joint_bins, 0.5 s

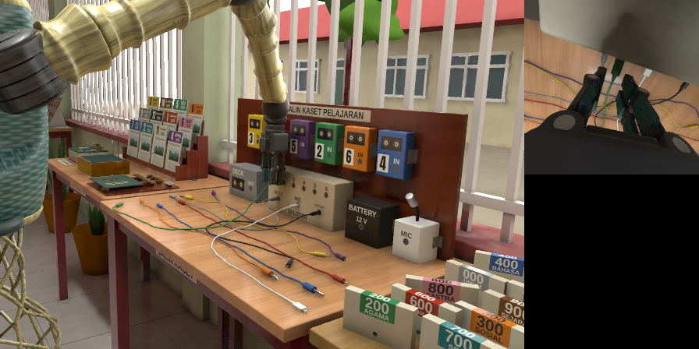R joints 120 12 22 81 -34 -48 39, 872 -171 129, -1 1 -100, -23 -97 0, 28. Torso joints 690. Base. Camera -325 -1123 425, 76 63 -18, 64 -76 3

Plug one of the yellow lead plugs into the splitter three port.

138 129 145 157 104 132 76 138 128 128 128 128
